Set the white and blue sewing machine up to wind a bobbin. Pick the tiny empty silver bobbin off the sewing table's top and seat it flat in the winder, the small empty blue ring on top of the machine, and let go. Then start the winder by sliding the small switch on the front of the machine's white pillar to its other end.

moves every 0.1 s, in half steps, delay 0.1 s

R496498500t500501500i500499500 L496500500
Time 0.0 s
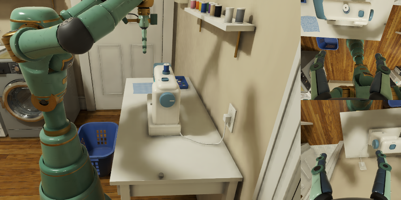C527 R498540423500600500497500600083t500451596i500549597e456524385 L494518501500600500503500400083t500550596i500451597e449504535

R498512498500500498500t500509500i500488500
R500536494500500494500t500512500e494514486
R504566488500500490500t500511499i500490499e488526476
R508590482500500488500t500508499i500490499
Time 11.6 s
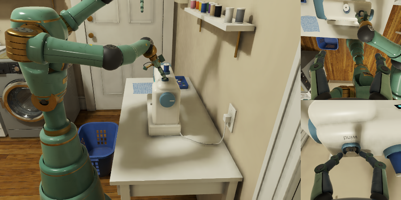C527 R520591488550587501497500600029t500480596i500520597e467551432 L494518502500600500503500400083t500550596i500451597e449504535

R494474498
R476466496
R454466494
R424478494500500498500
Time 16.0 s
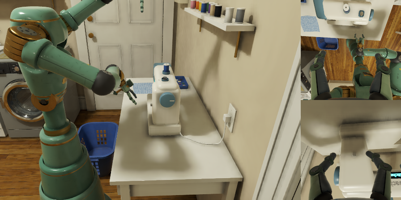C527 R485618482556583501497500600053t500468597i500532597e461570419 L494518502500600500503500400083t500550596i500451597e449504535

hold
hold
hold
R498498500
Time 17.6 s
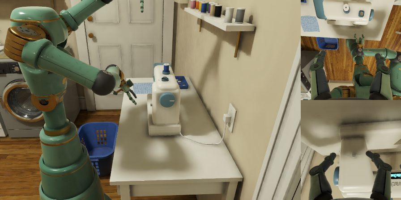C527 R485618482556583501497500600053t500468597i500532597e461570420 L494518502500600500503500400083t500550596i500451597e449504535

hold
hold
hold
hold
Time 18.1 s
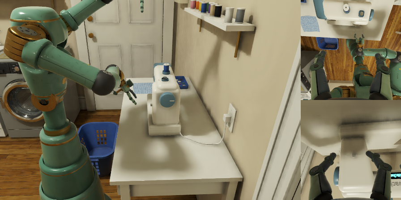C527 R485618482556583501497500600053t500468597i500532597e461570420 L494518502500600500503500400083t500550596i500451597e449504535

done
